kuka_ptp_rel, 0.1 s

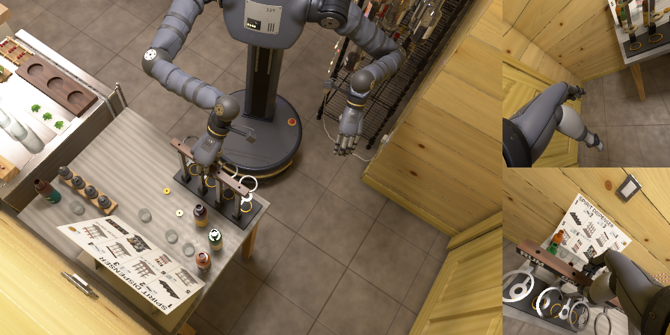R joints 82 13 -72 79 41 -100 81, 648 -47 294, 0 1 -100, 91 -42 0, 17, tips 15 30 124, 23 62 126, 6 62 125, -10 41 57, -20 38 54. L joints -14 52 20 138 47 -85 27, 394 348 206, 0 0 -100, -100 0 0, 96, tips 15 12 123, 21 -106 124, 4 -106 125, -13 -107 122, -28 -104 102. Torso joints 739. Base. Camera 1155 137 1463, -42 -5 -91, -21 98 4

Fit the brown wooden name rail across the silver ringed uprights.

R: GRIP(2.2)
